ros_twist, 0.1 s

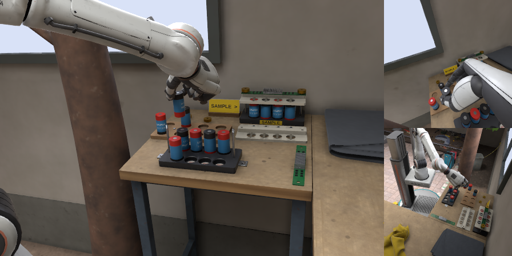R 559 -275 157, 52 51 -68, 69 -73 -1, 12, tips 21 42 176, 22 89 178, 10 63 92, -14 59 81, -31 59 74. Base. Camera -345 -410 438, 91 11 -39, 9 -99 -7

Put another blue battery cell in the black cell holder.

twist: {linear: {x: -0.182, y: -0.054, z: 0.024}, angular: {x: 0.00, y: 0.00, z: 0.00}}
gripper: {position: 0.000}
thumb: {thumb_x: 0.000, thumb_y: 0.000, thumb_z: 0.000}
index: {index_x: 0.000, index_y: 0.000, index_z: 0.000}
middle: {middle_x: 0.000, middle_y: 0.000, middle_z: 0.000}
ring: {ring_x: -0.006, ring_y: 0.017, ring_z: -0.009}
little: {little_x: 0.000, little_y: 0.000, little_z: 0.000}
cmd_vel: {linear: {x: 0.000, y: 0.000}, angular: {z: 0.00}}
